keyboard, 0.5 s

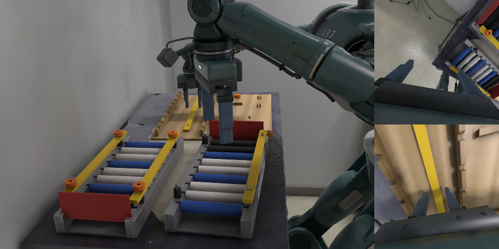R -8 545 1702, 0 100 0, 99 0 -14, 40. L 36 280 752, 1 100 0, -19 0 98, 110. Base. Camera 590, -2 35 94, 100 6 0

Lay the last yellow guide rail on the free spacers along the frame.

R> d1 f20 w7
